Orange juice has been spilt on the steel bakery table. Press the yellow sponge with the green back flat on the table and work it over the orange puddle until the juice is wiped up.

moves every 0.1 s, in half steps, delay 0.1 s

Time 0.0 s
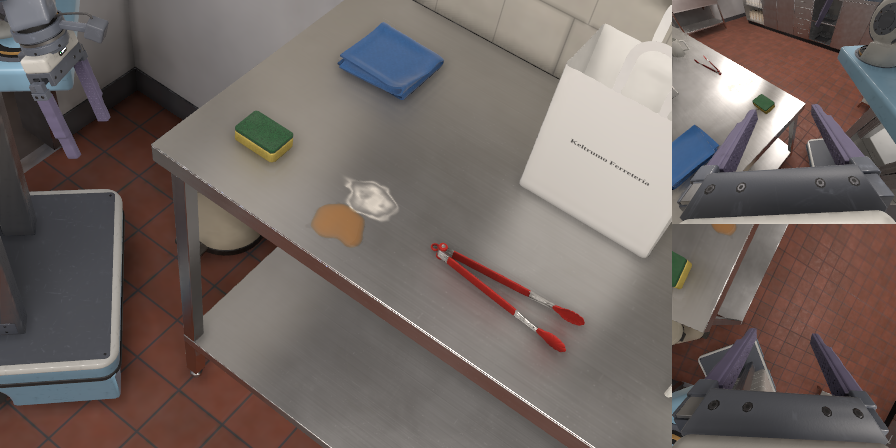C551 R434735465530593479473487405080e390634534 L466727594505548413401493491080e416643631

hold
R505504506498492504500
R514510514497482510500
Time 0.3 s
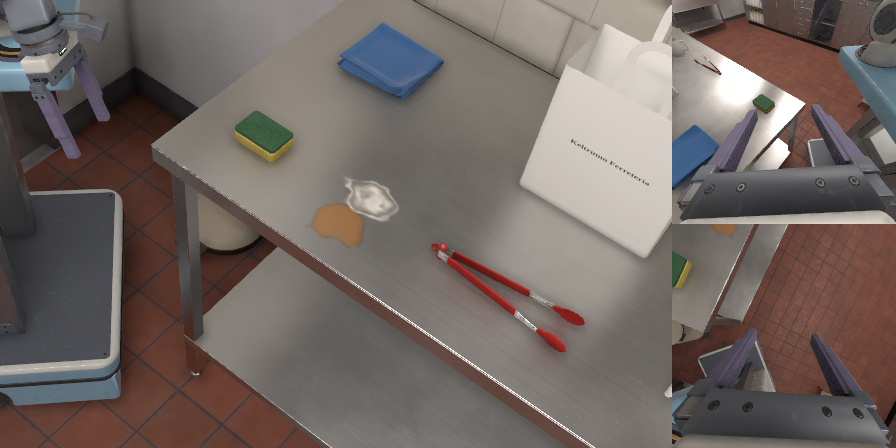C551 R434735466530593479474487404080e390634534 L466727594505548413401493491080e416643631

R525518528497466518500
R536524538494452525500
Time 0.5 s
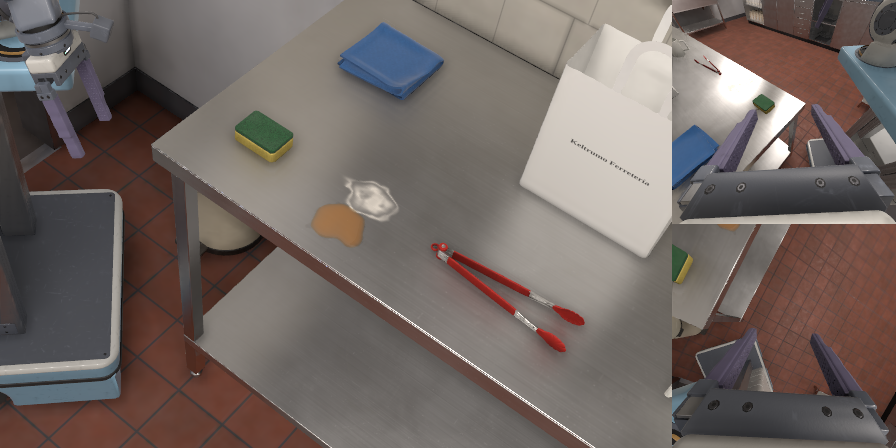C551 R436736468527594480482485403080e390634533 L466727594505548413401493491080e416643631

R543528545491444527500
R549530545490438529500
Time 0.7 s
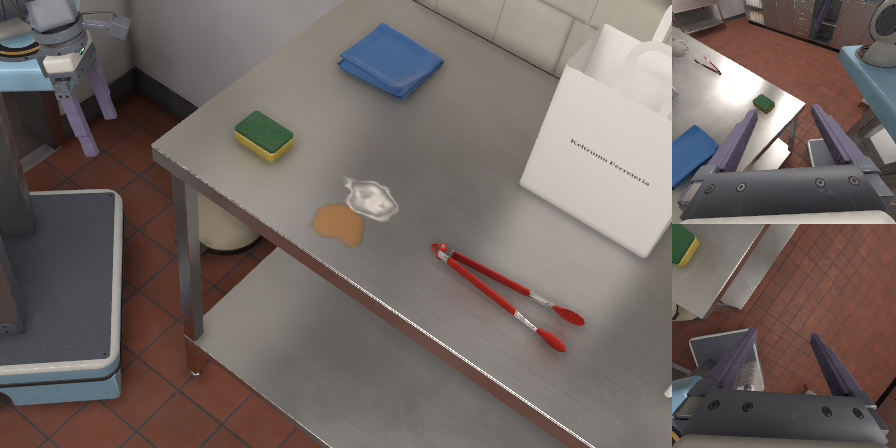C551 R439739471522596482498482402080e390634530 L466727594505548413401493491080e416643631

R552530546488436527500
R553532547489436524500
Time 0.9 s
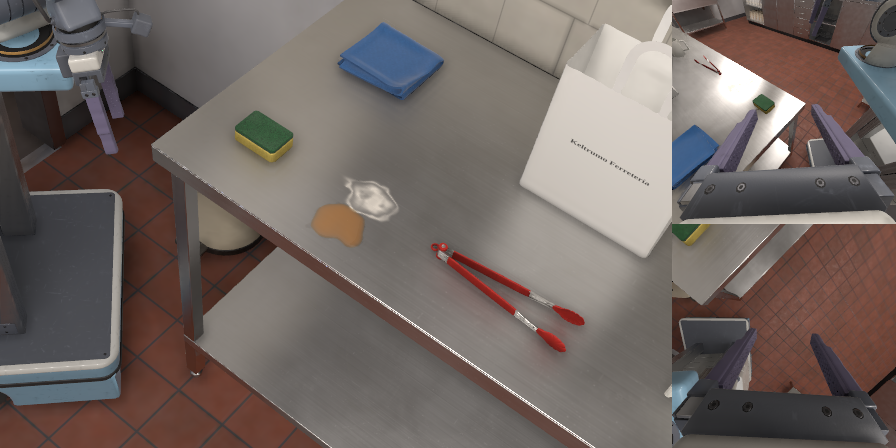C551 R444741475517597483518480404080e392634527 L466727594505548413401493491080e416643631

R556530550487436523500
R557530552486434521500
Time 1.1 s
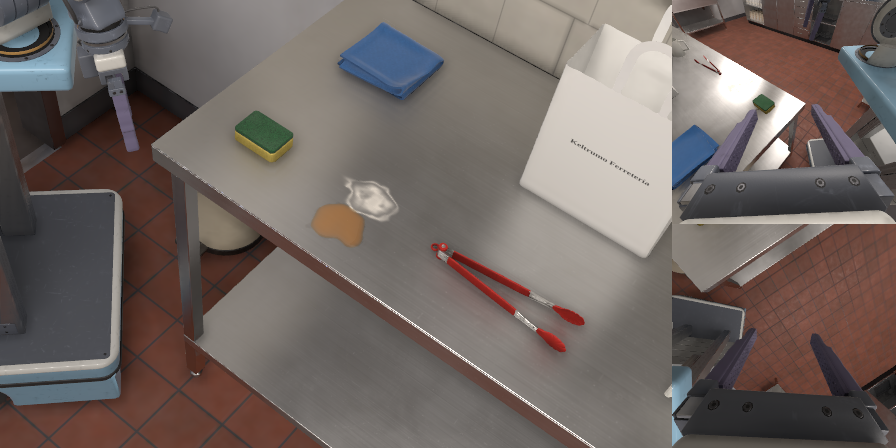C551 R448744479514597482536478409080e395634524 L466727594505548413401493491080e416643631

R560530552486434521500
R561530554487434518500
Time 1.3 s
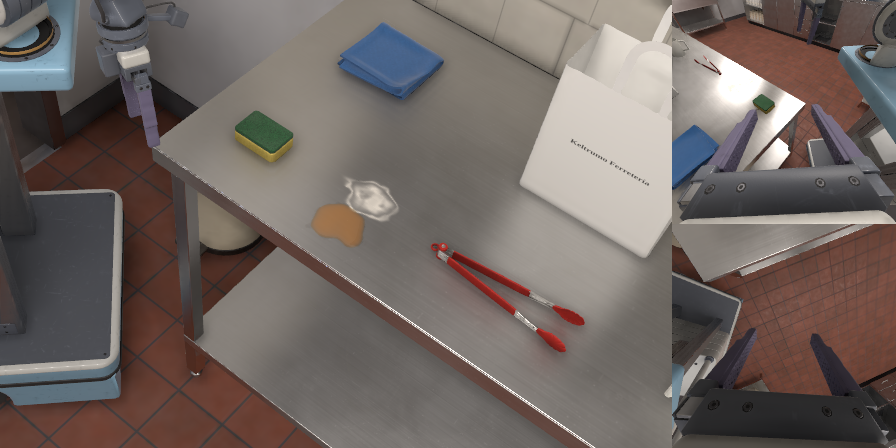C551 R453746483511597480554477419080e399634522 L466727594505548413401493491080e416643631

R563530557488434517500
R564528561487434516500
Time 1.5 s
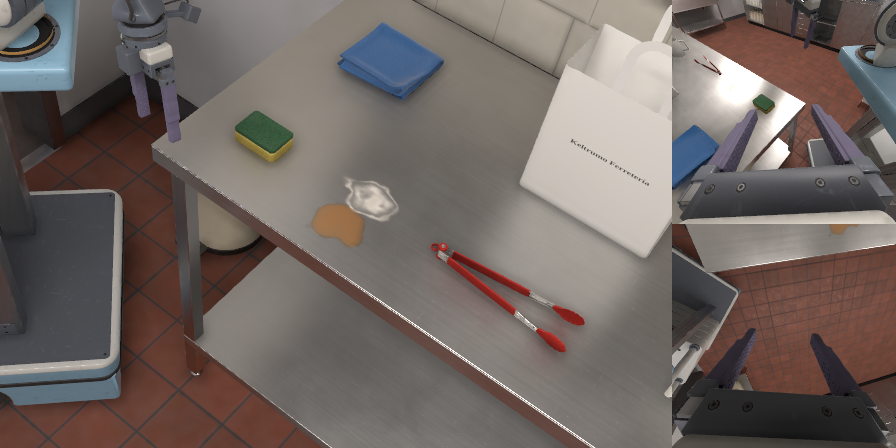C551 R458749487510597478569478432080e404635521 L466727594505548413401493491080e416643631

R564528564487432516500
R565530568487432513500
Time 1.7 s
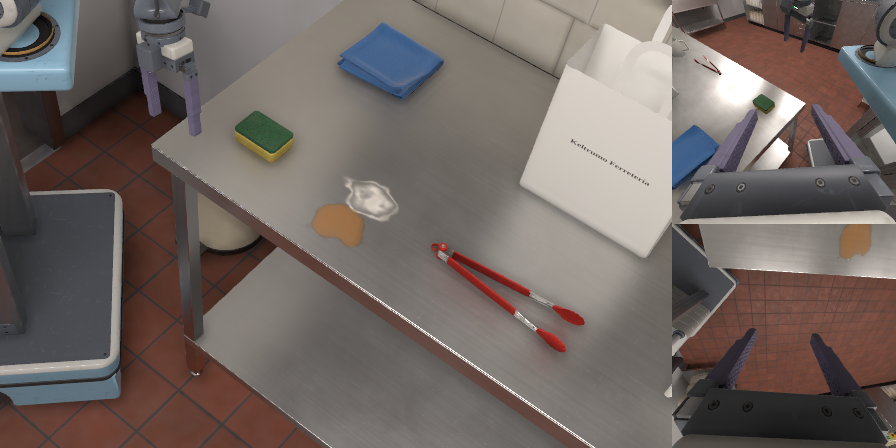C551 R463751493509597476582479447080e409635521 L466727594505548413401493491080e416643631

R565530571489432512500
R563532575489432512500
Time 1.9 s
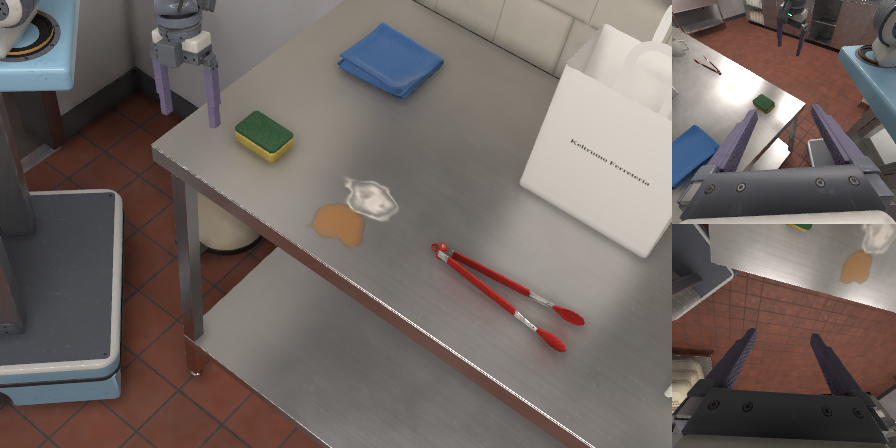C551 R469754498510596475592481465080e415637522 L466727594505548413401493491080e416643631

R561532579489432512500
R559536583489432512500
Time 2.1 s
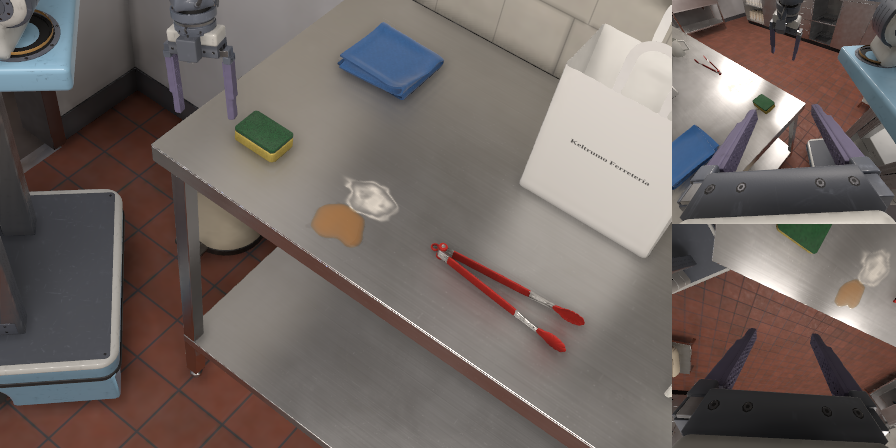C551 R474756505512596473597483484080e420638524 L466727594505548413401493491080e416643631

R556540589490432510500
R551544592492430509500
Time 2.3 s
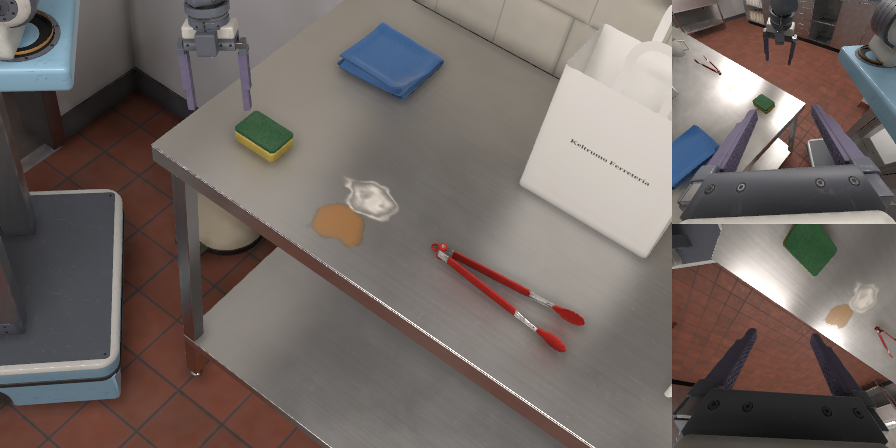C551 R479759512514595473599487504080e426640527 L466727594505548413401493491080e416643631

R545550592492430509500
R543554589492430509500
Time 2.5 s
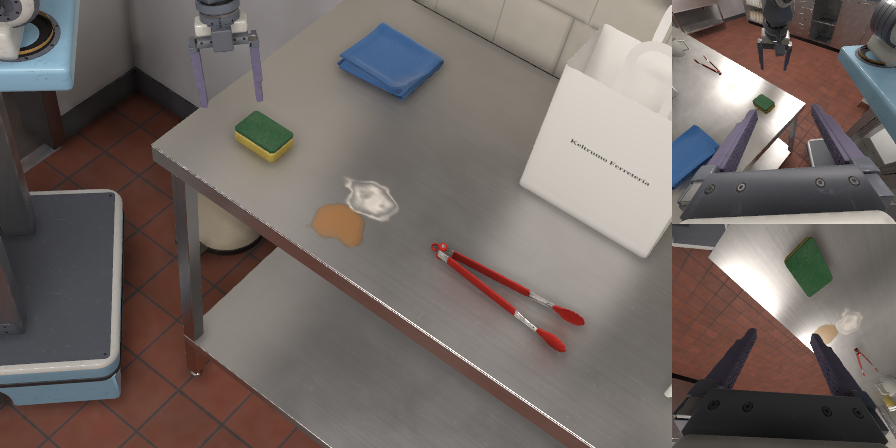C551 R483763519517595474597490524080e430642530 L466727594505548413401493491080e416643631

R538560582493430508500
R535566572493430508500
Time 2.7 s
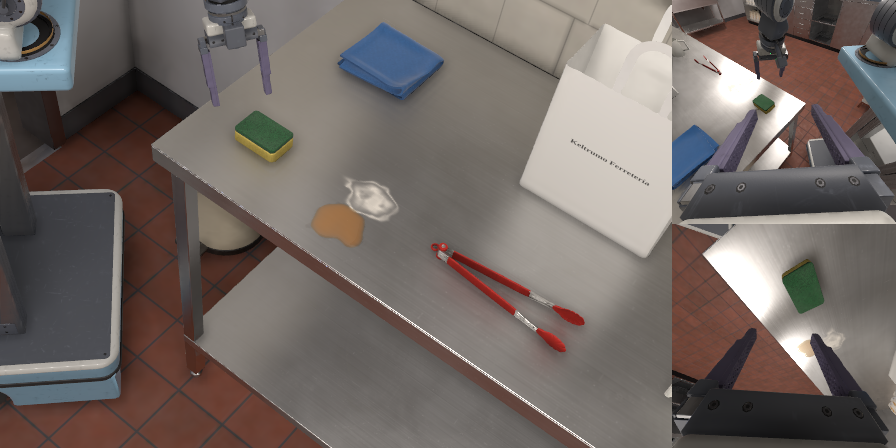C551 R486768526519595475590493543080e435645534 L466727594505548413401493491080e416643631

R527568556493434508500
R523568538495440507500
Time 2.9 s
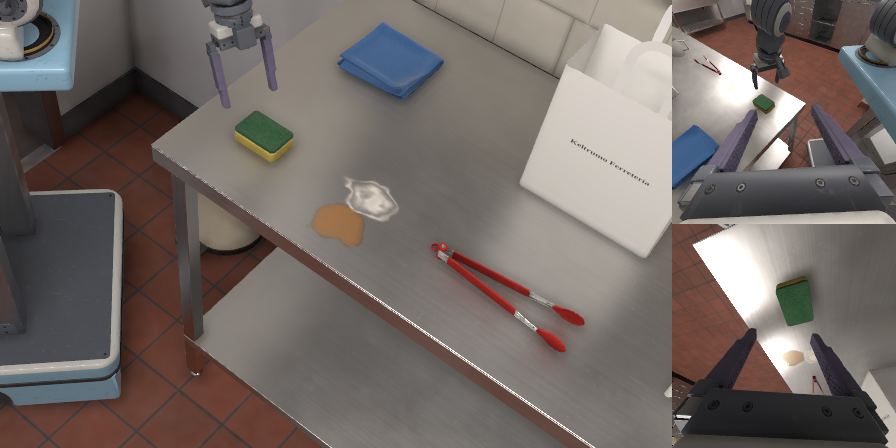C551 R489774532522595477580496560080e440649537 L466727594505548413401493491080e416643631

R519560523497450505500
R514548512497460505500
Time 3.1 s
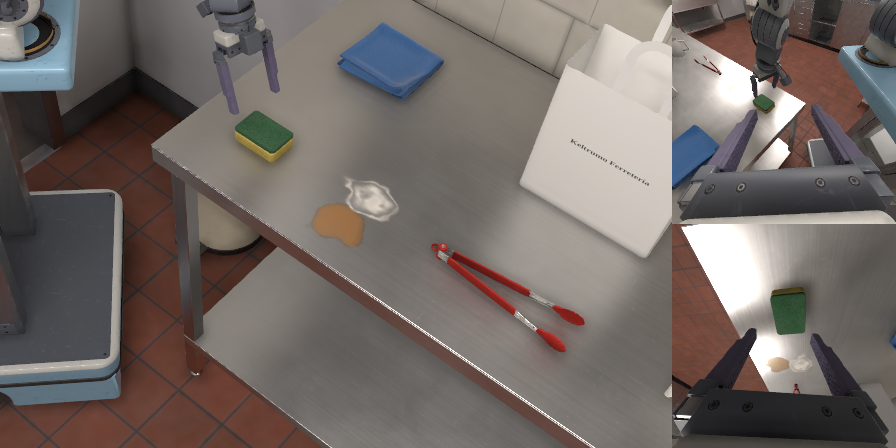C551 R490779534524595479570498571080e444652539 L466727594505548413401493491080e416643631

R508532504498472504500
R506518501
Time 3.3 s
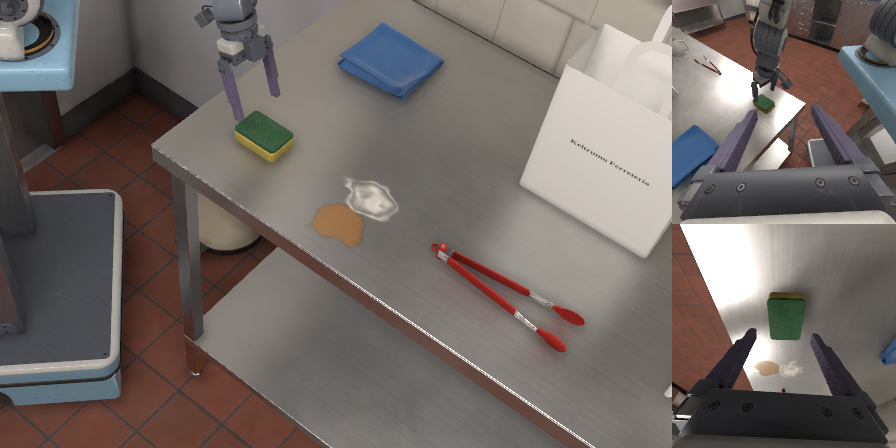C551 R491782535524595480563500578080e447655539 L466727594505548413401493491080e416643631

hold
hold
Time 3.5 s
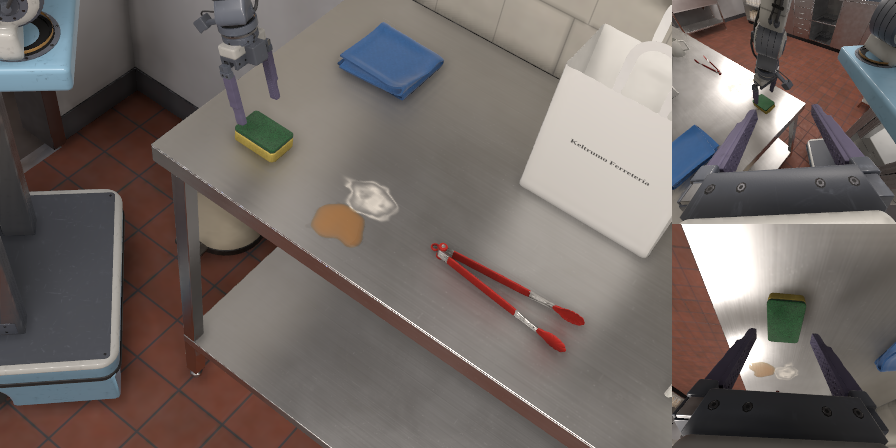C551 R492783534524595481561500579080e448655539 L466727594505548413401493491080e416643631

R500500500
hold
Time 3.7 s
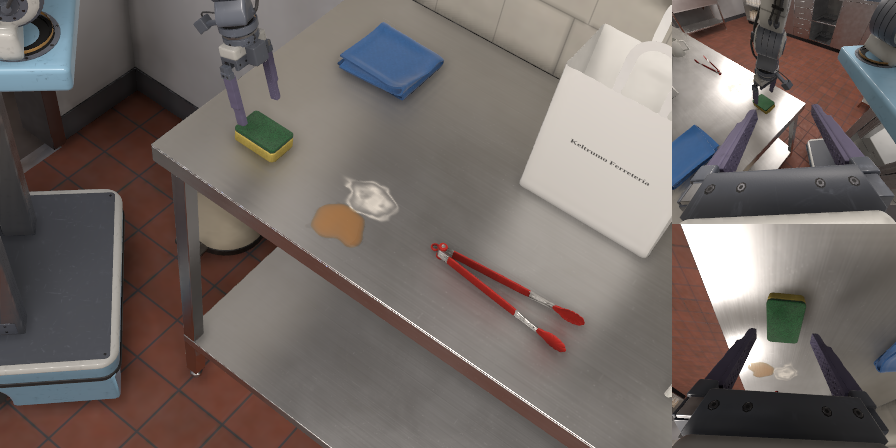C551 R492783534524595481561500580080e448655539 L466727594505548413401493491080e416643631

hold
R503526498
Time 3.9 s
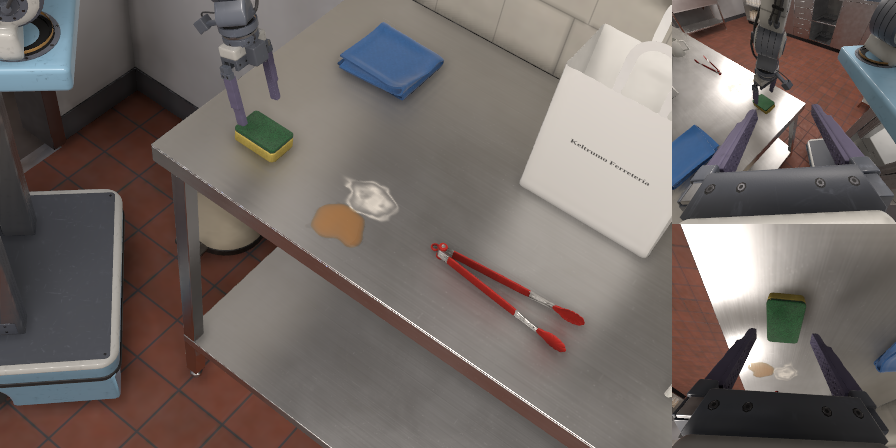C551 R492783534524595481561500579080e448655539 L466727594505548413401493491080e416643631

R509550495
R514570492
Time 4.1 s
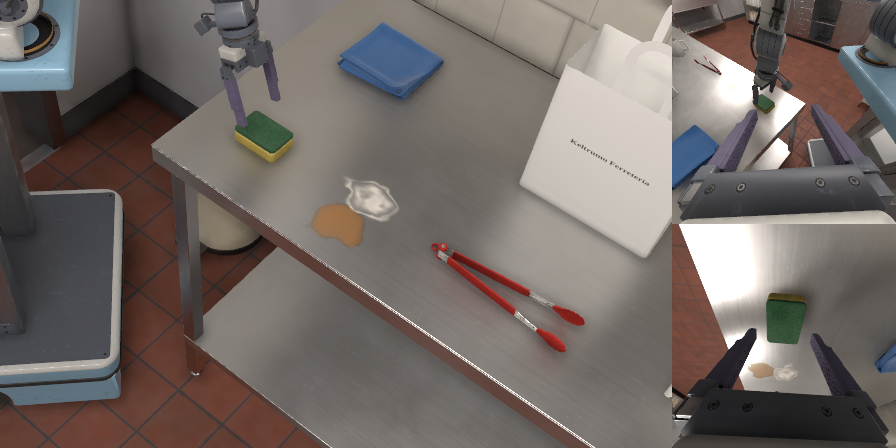C551 R492787534524595481561500579080e451658540 L466727594505548413401493491080e416643631

R517570489
R514560489
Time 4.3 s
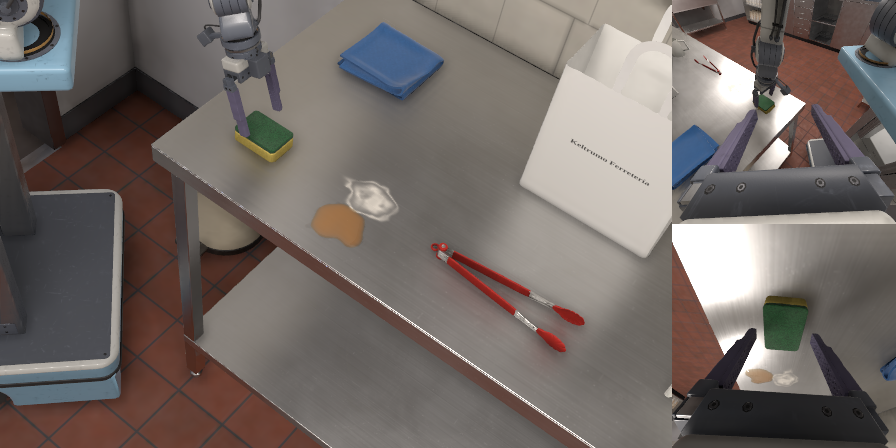C551 R494794533524595481561500579080e455663540 L466727594505548413401493491080e416643631

R512544493
R506526495
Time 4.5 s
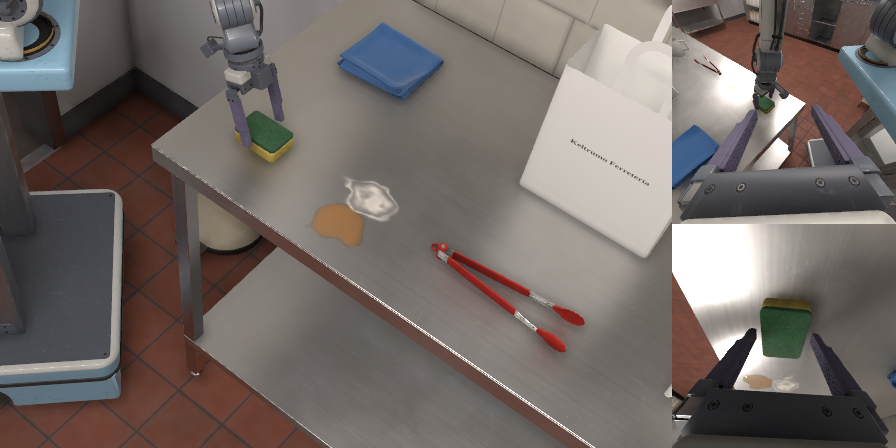C551 R494797532524595481561500579080e458666540 L466727594505548413401493491080e416643631

hold
R502504499
